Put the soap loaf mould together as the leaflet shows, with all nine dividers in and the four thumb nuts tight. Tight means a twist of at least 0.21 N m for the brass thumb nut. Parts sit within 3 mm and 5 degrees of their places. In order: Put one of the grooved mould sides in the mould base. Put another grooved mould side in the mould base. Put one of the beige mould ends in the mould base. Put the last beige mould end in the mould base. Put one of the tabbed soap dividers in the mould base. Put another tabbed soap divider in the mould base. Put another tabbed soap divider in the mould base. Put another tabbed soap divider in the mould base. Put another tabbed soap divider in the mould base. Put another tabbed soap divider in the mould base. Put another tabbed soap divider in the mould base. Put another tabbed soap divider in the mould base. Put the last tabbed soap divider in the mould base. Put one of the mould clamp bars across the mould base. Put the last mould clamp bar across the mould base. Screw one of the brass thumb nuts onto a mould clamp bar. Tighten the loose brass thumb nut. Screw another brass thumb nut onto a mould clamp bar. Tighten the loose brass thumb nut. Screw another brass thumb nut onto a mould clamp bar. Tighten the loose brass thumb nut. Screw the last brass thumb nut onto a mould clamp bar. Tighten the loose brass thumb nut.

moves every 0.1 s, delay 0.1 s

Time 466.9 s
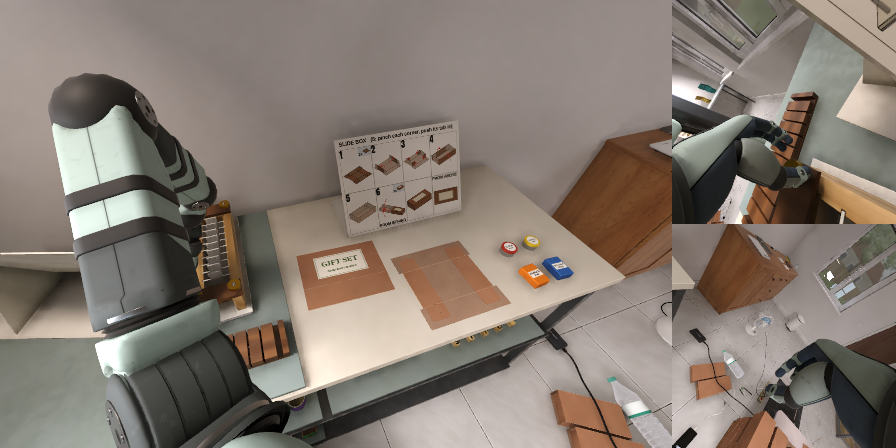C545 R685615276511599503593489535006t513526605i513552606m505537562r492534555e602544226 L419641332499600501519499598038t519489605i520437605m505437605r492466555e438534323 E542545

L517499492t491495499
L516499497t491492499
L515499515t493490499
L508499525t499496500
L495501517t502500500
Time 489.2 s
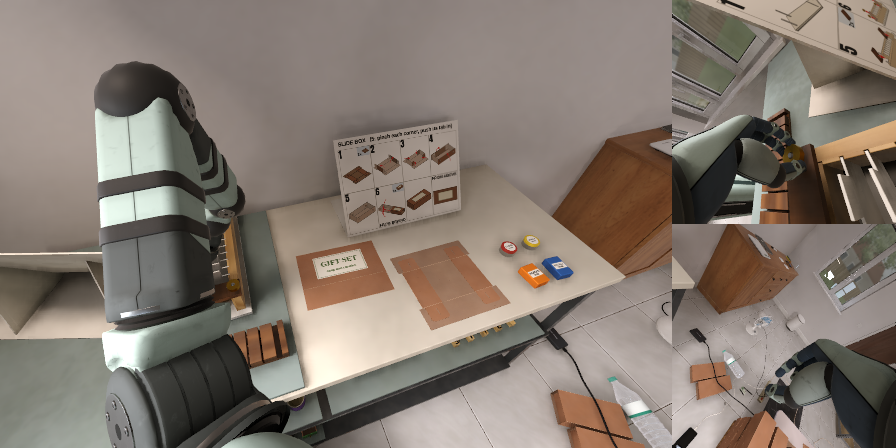C545 R684616276510599503593489536006t513526605i513552606m505537562r492534555e601544226 L420642335500600500570500571019t516477604i521445605m503446605r492464547e448533326 E542545

L498499499501504500500
L498499499501505501500
L497499499500505501500t492468485
L497499499500505500500
L498499499500505500500
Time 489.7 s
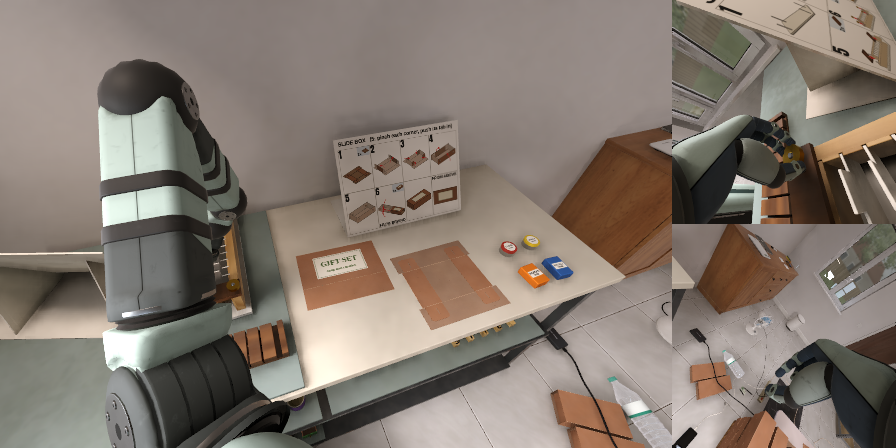C545 R684616276510599503593489536006t513526605i513552606m505537562r492534555e601544226 L420642335500600500575500566019t515477604i521445605m503446605r492464547e449532326 E542545

L498499499500505500500
L499500499500499500500
hold
hold
hold
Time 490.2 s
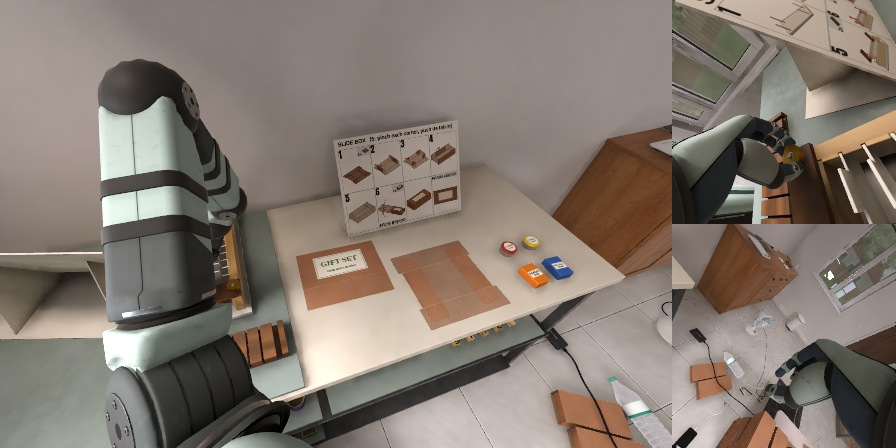C545 R684616276510599503593489536006t513526605i513552606m505537562r492534555e601544226 L420642335500600500574500567020t513478604i521445605m503446605r492464547e449532326 E542545

hold
Lt497478492i497512496m501511495
Lt498495499i499503499m501503499
Lt500501500i500499500m500499500
L499499499
Li500499500m500499500
Lt499500500i500499500m500499500
Lt499502500i500497500m500496500
Lt499506500i500493500m501492500r500501503
Lt498508499i499492500m502490499r500502505
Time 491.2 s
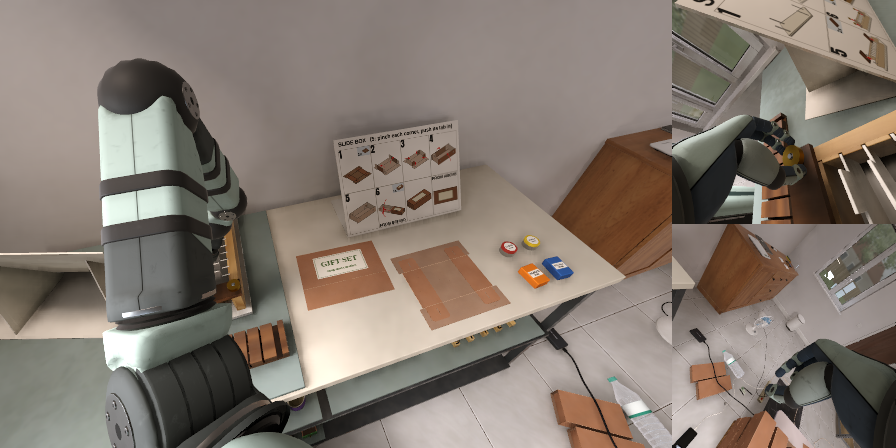C545 R684615276510599503593489536006t513526605i513552606m505537562r492534555e602544226 L420642335500600500575500567029t514482605i522440605m503441606r492464547e449532326 E542545

Lt499505500i499495500m502494500r500502507
Li499498500
Lt500499500r500500504
Lt500499500i499500500
hold
hold
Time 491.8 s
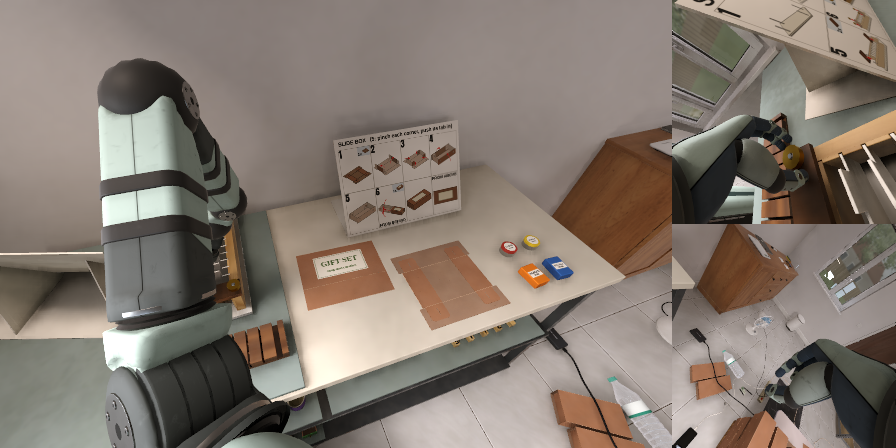C545 R684615276510599503593489536006t513526605i513552606m505537562r492534555e602544226 L420642335500600500575500567039t513487604i520435605m505434606r492466555e449532326 E542545

hold
L500496499
L500486499
L500474499
L500465499
L500460498
